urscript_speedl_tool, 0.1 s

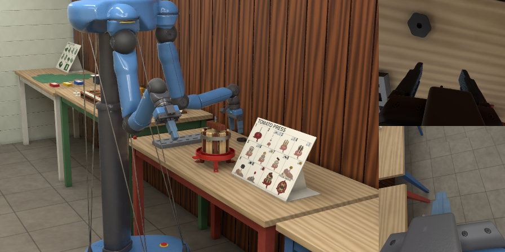R -57 580 2111, 33 75 -58, -88 0 -48, 0. L 259 813 3106, 10 99 4, 46 -1 -89, 77. Base. Camera 1673, 0 25 97, 100 0 0

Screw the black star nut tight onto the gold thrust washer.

speedl(in_tool([0.000, 0.000, 0.000, 0.00, 0.00, 0.00]), a=5) # right
rq_move(255) # right
speedl(in_tool([0.190, -0.130, 0.095, 0.09, -0.24, -1.00]), a=5) # left
rq_move(47) # left
set_base([0.000, 0.000, 0.00])
